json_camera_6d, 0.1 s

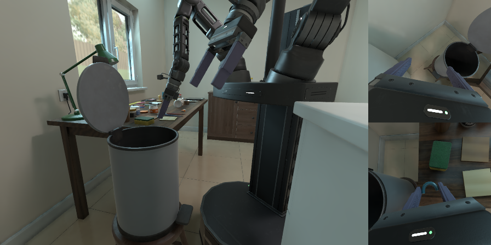R -116 -41 865, -38 89 24, 4 -25 97, 53. L 51 -99 403, -49 87 4, -34 -23 91, 110. Camera 987, 0 -97 -25
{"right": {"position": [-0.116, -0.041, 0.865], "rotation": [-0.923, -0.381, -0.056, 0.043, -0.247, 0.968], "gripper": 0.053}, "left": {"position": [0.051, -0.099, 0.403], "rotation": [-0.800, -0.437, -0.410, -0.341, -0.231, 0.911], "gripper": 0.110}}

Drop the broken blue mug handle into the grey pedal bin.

{"right": {"position": [-0.116, -0.062, 0.840], "rotation": [-0.919, -0.372, -0.128, -0.036, -0.244, 0.969], "gripper": 0.043}, "left": {"position": [0.051, -0.099, 0.404], "rotation": [-0.800, -0.437, -0.410, -0.341, -0.231, 0.911], "gripper": 0.110}}
